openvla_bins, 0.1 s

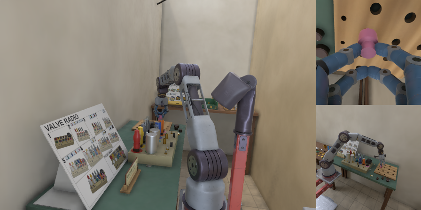R 17 69 1469, -7 87 48, -99 -2 -10, 15, tips 18 -15 146, 18 16 146, -18 4 142, -18 -6 142. Base. Camera 426, 4 -98 -18

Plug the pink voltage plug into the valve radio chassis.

129 125 108 128 128 128 0 128 128 129 128 129 128 128 128 128 128 128 128 128 128 128
